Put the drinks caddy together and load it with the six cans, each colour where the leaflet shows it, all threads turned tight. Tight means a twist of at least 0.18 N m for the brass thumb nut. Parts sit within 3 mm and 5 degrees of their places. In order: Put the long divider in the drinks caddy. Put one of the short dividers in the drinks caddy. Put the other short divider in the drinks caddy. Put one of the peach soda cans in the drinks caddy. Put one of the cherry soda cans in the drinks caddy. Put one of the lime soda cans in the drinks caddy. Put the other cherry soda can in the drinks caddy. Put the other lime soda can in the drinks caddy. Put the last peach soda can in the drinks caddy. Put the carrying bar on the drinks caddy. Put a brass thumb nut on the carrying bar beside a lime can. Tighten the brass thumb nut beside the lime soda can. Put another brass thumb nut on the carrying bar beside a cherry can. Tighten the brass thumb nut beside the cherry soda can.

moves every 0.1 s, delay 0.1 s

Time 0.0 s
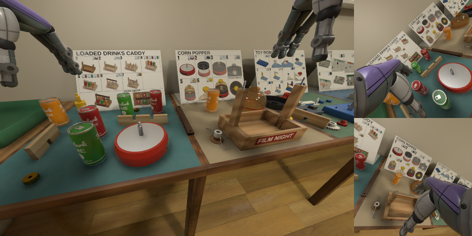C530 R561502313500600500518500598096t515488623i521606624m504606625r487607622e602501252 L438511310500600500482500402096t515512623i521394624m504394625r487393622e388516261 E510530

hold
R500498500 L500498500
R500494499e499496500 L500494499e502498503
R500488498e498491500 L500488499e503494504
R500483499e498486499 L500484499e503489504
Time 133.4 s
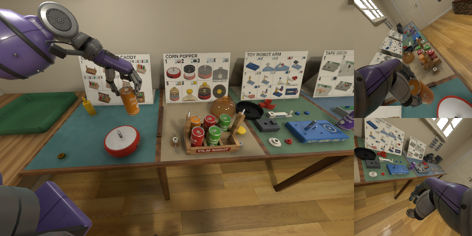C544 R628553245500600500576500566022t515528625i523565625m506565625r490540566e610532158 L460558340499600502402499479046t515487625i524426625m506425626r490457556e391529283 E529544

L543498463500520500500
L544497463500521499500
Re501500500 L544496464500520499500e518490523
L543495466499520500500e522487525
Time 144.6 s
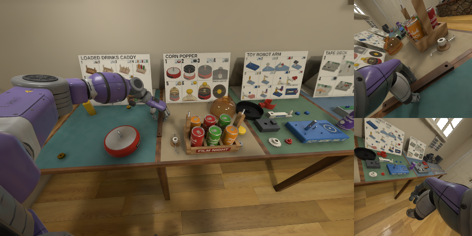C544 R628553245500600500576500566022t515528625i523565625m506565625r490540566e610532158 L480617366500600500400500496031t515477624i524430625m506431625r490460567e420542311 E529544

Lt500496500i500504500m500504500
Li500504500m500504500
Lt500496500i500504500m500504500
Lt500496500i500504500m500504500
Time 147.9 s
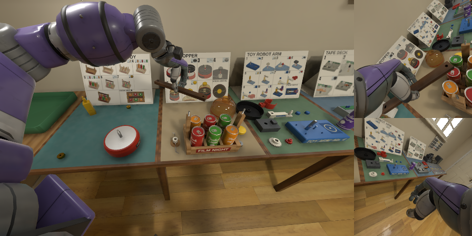C544 R628553245500600500576500566022t515528625i523565625m506565625r490540566e610532158 L507559351500600502447502415019t515472624i523437625m506437625r490458556e419519310 E529544

L540500477501480500500
L540502477500480500500
L540502477500480500500
L540503478501480500500e559489507
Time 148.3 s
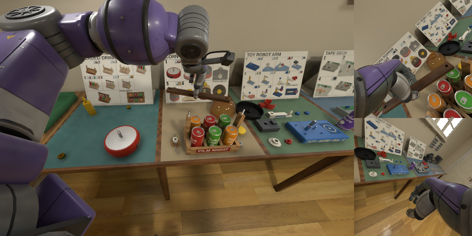C544 R628554245500600500576500566022t515528625i523565625m506565625r490540566e610532158 L524559342500600502473502404019t515472624i523437625m506437625r490458556e438513318 E529544

L539506479501481500500e561490502
L535509481500482500500
L524513486500486500500
L512516493500492500500
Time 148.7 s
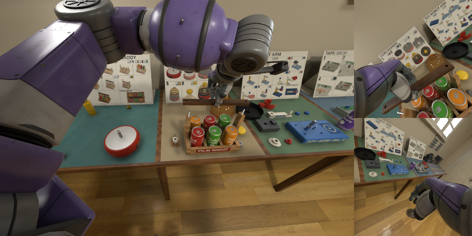C544 R628554245500600500576500566022t515528625i523565625m506565625r490540566e610532158 L540562333499600503501503400019t515472624i523437625m506437625r490458556e463510319 E529544

L504511497
hold
hold
hold
L500502501499499499500
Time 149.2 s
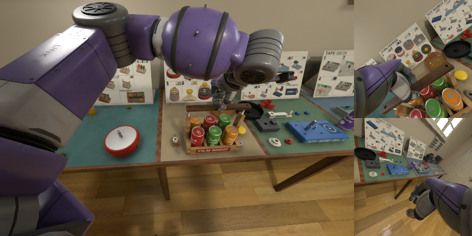C544 R628554245500600500576500566022t515528625i523565625m506565625r490540566e610532158 L541566332498600503505503400019t515472624i523437625m506437625r490458556e469512319 E529544

L499504501498499499500
hold
hold
hold
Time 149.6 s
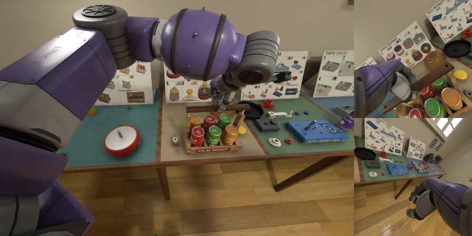C544 R628554245500600500576500566022t515528625i523565625m506565625r490540566e610532158 L541567332499600501506501400019t515472624i523437625m506437625r490458556e469513319 E529544

L500501500
L500503500499500500500
L500504500
L500505500
L500506500
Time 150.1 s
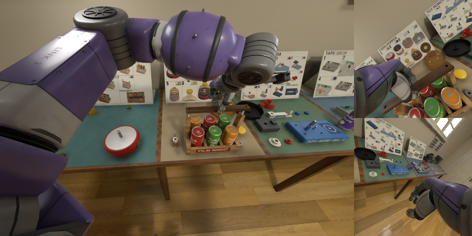C544 R628554245500600500576500566022t515528625i523565625m506565625r490540566e610532158 L541568332499600500506500400019t515472624i523437625m506437625r490458556e469513319 E529544

L500506500
L500506500
L500506500
L500506500
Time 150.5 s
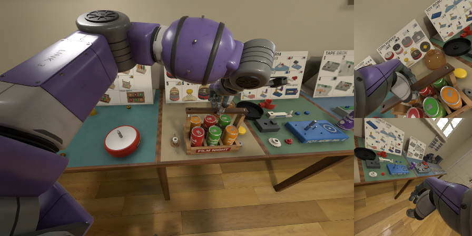C544 R628554245500600500576500566022t515528625i523565625m506565625r490540566e610532158 L541571332499600500506500400019t515472624i523437625m506437625r490458556e469515320 E529544

L500505500
L500506500
L500506500
L500505500
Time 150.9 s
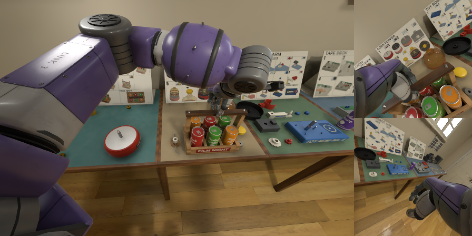C544 R628554245500600500576500566022t515528625i523565625m506565625r490540566e610532158 L541573332499600500506500400019t515472624i523437625m506437625r490458556e469516320 E529544

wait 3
Lt501493498i500503499m500504498r500499500
Lt500499500i500501500m500501500r500499500
Lt500501500i500499500m500499500r500501500
Lt500501500i500498500m500498500r500501500
Lt500502500i500498500m500498500
Lt500502500i500497500m500497500
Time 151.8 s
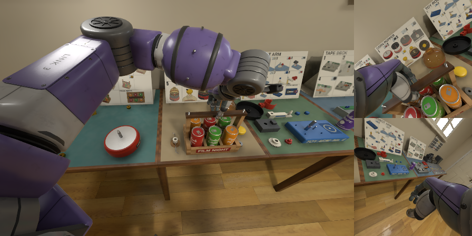C544 R628554245500600500576500566022t515528625i523565625m506565625r490540566e610532158 L541574332499600500506500400023t515474624i524435625m506435625r490458556e469517320 E529544

Lt500505500i500494500m500494500r500501503
Lt500503500r500501505
Lm500496500r500502506
Lr500501506
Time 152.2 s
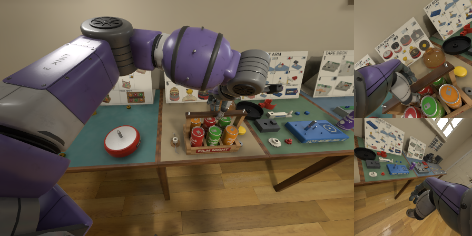C544 R628554245500600500576500566022t515528625i523565625m506565625r490540566e610532158 L541574332499600500506500400033t515477624i524430625m506430625r490459560e469517320 E529544

L499494501500499501500r500500505
L496483502500498501500e498489498
L487477507500496500500t500503500i500497500m500497500e489484498
L469480516500492500500
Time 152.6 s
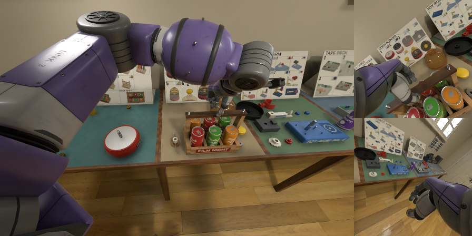C544 R628553245500600500576500566022t515528625i523565625m506565625r490540566e610532158 L540570333499600500508500400034t515478624i524429625m506429625r490460566e469515320 E529544

L456487524500489500500i500497500
L450494527500487500500
L451497527500487500500e461500498
L450498527500487500500
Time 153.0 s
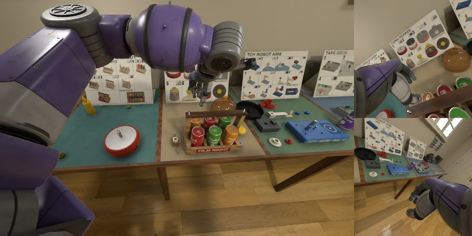C544 R628553245500600500576500566022t515528625i523565625m506565625r490540566e610532158 L522565342499600500524500403040t515480624i524426625m506426625r490460566e455513320 E529544

L451498526500488500500
L449500527500488500500
L450500527500487500500e466504492
L451500526500487501500e470502491
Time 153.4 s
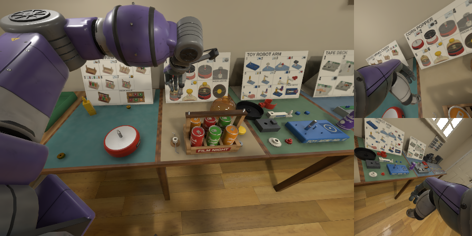C544 R628553245500600500576500566022t515528625i523565625m506565625r490540566e610532158 L500564354500600500541500409040t515480624i524426625m506426625r490460566e438514318 E529544

L451499527500487501500e473504491
L450500527500487501500e475506491
L450500527500487500500e478505491
L451500526501488500500e480504491
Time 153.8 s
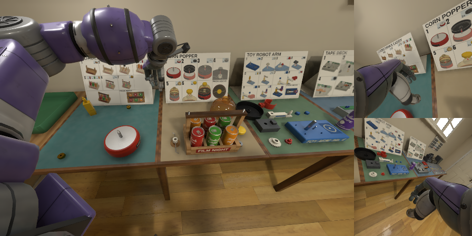C544 R628553245500600500576500566022t515528625i523565625m506565625r490540566e610532158 L479564365499600499558500419040t515480624i524426625m506426625r490460566e427516314 E529544

L451500526501488500500
L450499527501487500500
L451503527500487501500
L450505527500487501500
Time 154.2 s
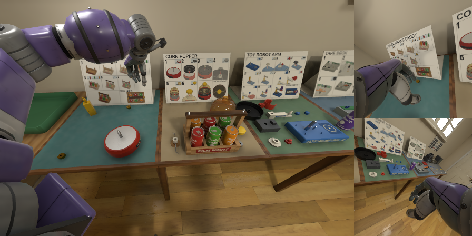C544 R628554245500600500576500566022t515528625i523565625m506565625r490540566e610532158 L458565377500600499572500431040t515480624i524426625m506426625r490460566e419519311 E529544

L451511526501488500500e496505499
L454518524501488500500e499504500
L457527523501487501500
L464536520501487501500
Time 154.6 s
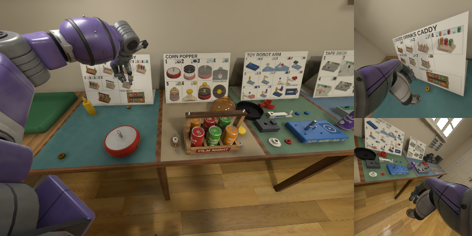C544 R628554245500600500576500566022t515528625i523565625m506565625r490540566e610532158 L438570387500600499584499445040t515480624i524426625m506426625r490460566e417521310 E529544

L473543516501488500500
L482548510501488500500
L489546506501489500500
L496536503501492500500
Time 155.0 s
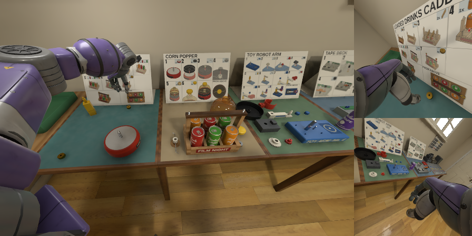C544 R628553245500600500576500566022t515528625i523565625m506565625r490540566e610532158 L427589393500600499592500462040t515480624i524426625m506426625r490460566e422527313 E529544

L499524501501495500500
L500512500
hold
hold
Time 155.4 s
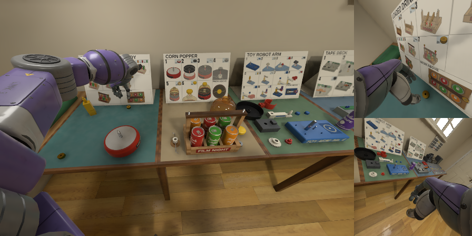C544 R628553245500600500576500566022t515528625i523565625m506565625r490540566e610532158 L426597394500600500595500467040t515480624i524426625m506426625r490460566e426532315 E529544

L501509501
L501520502e508505503
L501527502
L501529502
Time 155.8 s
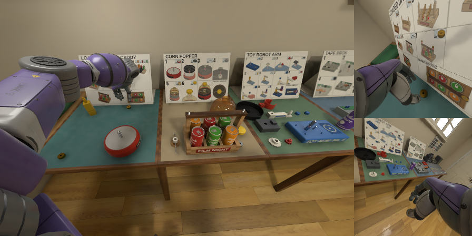C544 R628553245500600500576500566022t515528625i523565625m506565625r490540566e610532158 L426603394500600500594500467040t515480624i524426625m506426625r490460566e427534316 E529544

L500528500
L500525500
L500519500
L501514500
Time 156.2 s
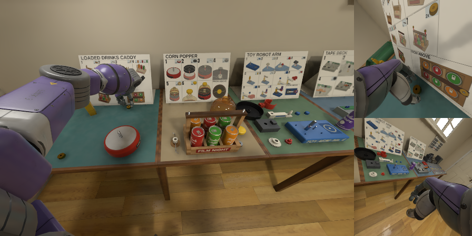C544 R628553245500600500576500566022t515528625i523565625m506565625r490540566e610532158 L426614394500600500594500467040t515480624i524426625m506426625r490460566e432539317 E529544

L500506500
L500502500
hold
Lt500495500i500505500m500505500
hold
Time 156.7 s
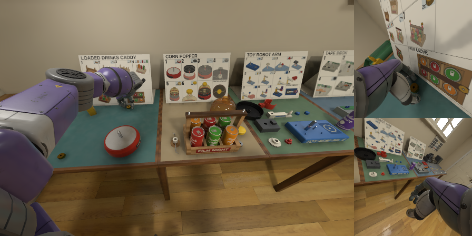C544 R628553245500600500576500566022t515528625i523565625m506565625r490540566e610532158 L426617394500600500594500467040t515480624i524426625m506426625r490460566e433542317 E529544

Lt500495500i500505500m500505500
Lt500496500i500505500m500505500
Lt500496500i500505500m500505500
Lt500496500i500505500m500505500
